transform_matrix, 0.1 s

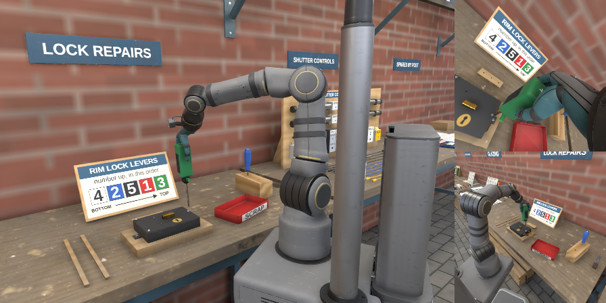R 474 -59 1137, 1 -1 -100, 82 -58 1, 37, tips 13 14 104, 20 63 105, 5 64 105. Base. Camera -126 743 1352, 47 -86 -20, -88 -47 -3
matrix: 0.578 0.816 0.007 0.474 0.816 -0.578 -0.009 -0.059 -0.004 0.011 -1.000 1.137; gripper: 0.037; thumb: 0.013 0.014 0.104; index: 0.020 0.063 0.105; middle: 0.005 0.064 0.105
base: 0.000 0.000 0.000

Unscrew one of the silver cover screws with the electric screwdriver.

matrix: 0.575 0.818 0.006 0.473 0.818 -0.575 -0.006 -0.056 -0.001 0.008 -1.000 1.136; gripper: 0.022; thumb: 0.014 0.029 0.102; index: 0.019 0.056 0.104; middle: 0.006 0.055 0.103
